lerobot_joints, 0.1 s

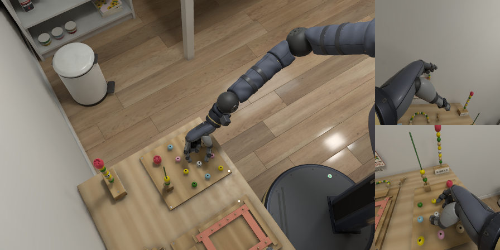R joints 40 33 -65 78 60 -23 46, 597 -61 49, -3 68 -73, 100 5 0, 26, tips 15 18 124, 15 75 125, 6 43 74, -10 40 66, -21 39 60. L joints 2 18 30 143 39 -63 51, 479 310 411, 75 -54 -38, -66 -62 -42, 96, tips 15 12 123, 21 -106 124, 4 -106 125, -13 -107 122, -28 -104 102. Torso joints 789. Base. Camera 595 351 1154, 3 -44 -90, -100 -2 -3
{"right_j1.pos": 40.2, "right_j2.pos": 33.2, "right_j3.pos": -64.5, "right_j4.pos": 78.4, "right_j5.pos": 60.4, "right_j6.pos": -23.0, "right_j7.pos": 46.1, "right_grip.pos": 27, "right_thumb_x.pos": 14.8, "right_thumb_y.pos": 18.5, "right_thumb_z.pos": 124.0, "right_index_x.pos": 14.8, "right_index_y.pos": 75.2, "right_index_z.pos": 125.1, "right_middle_x.pos": 6.3, "right_middle_y.pos": 43.1, "right_middle_z.pos": 74.0, "right_ring_x.pos": -9.6, "right_ring_y.pos": 40.2, "right_ring_z.pos": 65.8, "right_little_x.pos": -21.2, "right_little_y.pos": 39.0, "right_little_z.pos": 59.7, "left_j1.pos": 1.7, "left_j2.pos": 17.8, "left_j3.pos": 30.0, "left_j4.pos": 143.3, "left_j5.pos": 38.9, "left_j6.pos": -63.3, "left_j7.pos": 51.3, "left_grip.pos": 100, "left_thumb_x.pos": 15.0, "left_thumb_y.pos": 12.0, "left_thumb_z.pos": 123.1, "left_index_x.pos": 21.1, "left_index_y.pos": -105.6, "left_index_z.pos": 124.2, "left_middle_x.pos": 4.0, "left_middle_y.pos": -106.2, "left_middle_z.pos": 125.3, "left_ring_x.pos": -12.6, "left_ring_y.pos": -106.9, "left_ring_z.pos": 121.5, "left_little_x.pos": -28.2, "left_little_y.pos": -104.4, "left_little_z.pos": 102.2, "t1.pos": 789.1, "forward.pos": 0.0, "left.pos": 0.0, "turn_left.pos": 0.0}

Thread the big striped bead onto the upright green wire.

{"right_j1.pos": 40.2, "right_j2.pos": 33.2, "right_j3.pos": -65.5, "right_j4.pos": 77.2, "right_j5.pos": 63.2, "right_j6.pos": -21.8, "right_j7.pos": 43.5, "right_grip.pos": 26, "right_thumb_x.pos": 15.2, "right_thumb_y.pos": 18.2, "right_thumb_z.pos": 124.4, "right_index_x.pos": 14.7, "right_index_y.pos": 75.0, "right_index_z.pos": 125.0, "right_middle_x.pos": 6.3, "right_middle_y.pos": 43.2, "right_middle_z.pos": 74.2, "right_ring_x.pos": -9.6, "right_ring_y.pos": 40.5, "right_ring_z.pos": 65.7, "right_little_x.pos": -21.1, "right_little_y.pos": 39.1, "right_little_z.pos": 59.9, "left_j1.pos": 1.7, "left_j2.pos": 17.8, "left_j3.pos": 29.9, "left_j4.pos": 143.4, "left_j5.pos": 38.9, "left_j6.pos": -63.4, "left_j7.pos": 51.3, "left_grip.pos": 100, "left_thumb_x.pos": 15.0, "left_thumb_y.pos": 11.9, "left_thumb_z.pos": 123.1, "left_index_x.pos": 21.1, "left_index_y.pos": -105.6, "left_index_z.pos": 124.2, "left_middle_x.pos": 4.0, "left_middle_y.pos": -106.2, "left_middle_z.pos": 125.3, "left_ring_x.pos": -12.6, "left_ring_y.pos": -106.9, "left_ring_z.pos": 121.5, "left_little_x.pos": -28.2, "left_little_y.pos": -104.4, "left_little_z.pos": 102.2, "t1.pos": 789.1, "forward.pos": -0.3, "left.pos": 0.0, "turn_left.pos": 0.0}
